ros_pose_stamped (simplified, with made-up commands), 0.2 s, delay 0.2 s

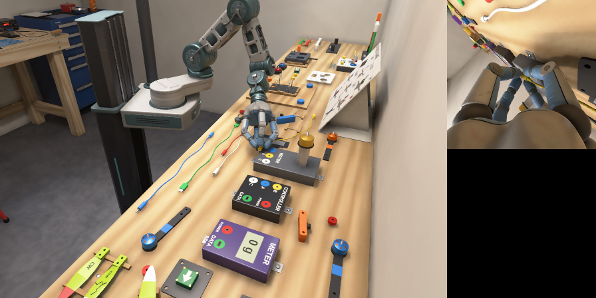R 448 -269 55, 8 -88 -47, 99 12 -7, 14, tips 0 -14 156, 18 0 157, 0 19 157, -12 0 155. Base. Camera 428 -1092 570, -10 83 -55, 99 13 1
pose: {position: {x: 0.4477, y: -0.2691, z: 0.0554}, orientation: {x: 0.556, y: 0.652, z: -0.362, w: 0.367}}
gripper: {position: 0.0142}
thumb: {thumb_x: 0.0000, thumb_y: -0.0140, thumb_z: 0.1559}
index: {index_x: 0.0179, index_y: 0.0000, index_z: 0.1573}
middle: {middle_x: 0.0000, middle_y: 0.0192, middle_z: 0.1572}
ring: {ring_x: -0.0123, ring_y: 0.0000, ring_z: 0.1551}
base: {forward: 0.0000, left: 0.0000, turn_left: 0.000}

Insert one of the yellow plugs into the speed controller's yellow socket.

pose: {position: {x: 0.4448, y: -0.2819, z: 0.0926}, orientation: {x: 0.624, y: 0.621, z: -0.269, w: 0.391}}
gripper: {position: 0.0000}
thumb: {thumb_x: 0.0000, thumb_y: -0.0086, thumb_z: 0.1535}
index: {index_x: 0.0050, index_y: 0.0000, index_z: 0.1511}
middle: {middle_x: 0.0000, middle_y: 0.0071, middle_z: 0.1511}
ring: {ring_x: -0.0054, ring_y: 0.0000, ring_z: 0.1511}
